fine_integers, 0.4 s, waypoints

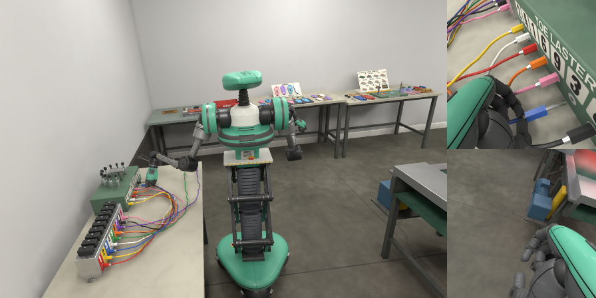R 376 -406 1034, 32 9 -94, -6 -99 -12, 7, tips 18 31 106, 18 63 108, 6 43 74, -10 40 66, -22 39 60. L 57 688 842, 7 34 -94, 99 10 11, 0, tips 18 -37 106, 19 -54 108, 6 -45 62, -10 -43 56, -22 -42 51. Base. Camera -1492 62 1766, 91 5 -40, 1 -100 -9
37579,-40647,103394,-29914,1255,-4862,720,1771,3093,10586,1795,6315,10805,629,4312,7374,-971,4018,6615,-2155,3882,5972,5702,68823,84246,-19457,-21921,-4545,0,1762,-3712,10638,1907,-5380,10826,607,-4472,6209,-1047,-4303,5575,-2211,-4218,5082,0,0,0

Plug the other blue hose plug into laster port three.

37611,-40620,103393,-29914,1256,-4859,747,1773,3071,10669,1795,6292,10803,627,4314,7385,-975,4034,6549,-2167,3945,5885,5619,69299,84250,-19470,-21902,-4555,8,1976,-5201,9745,2183,-3864,9805,607,-4477,6205,-1022,-4247,5583,-2172,-4218,5093,-4,11,0
